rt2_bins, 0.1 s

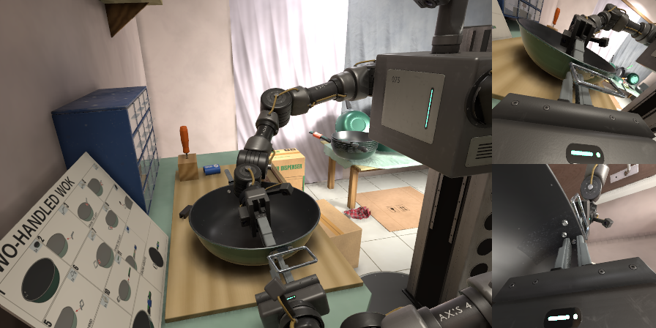R 577 219 86, -4 96 -28, 10 28 95, 12. L 573 260 69, -2 -100 1, -97 2 23, 7. Base. Camera 701 727 475, -15 -92 -36, -98 18 -5

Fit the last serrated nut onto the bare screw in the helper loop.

0 128 128 128 128 128 128 226 128 126 128 128 128 128 255 128 128 128
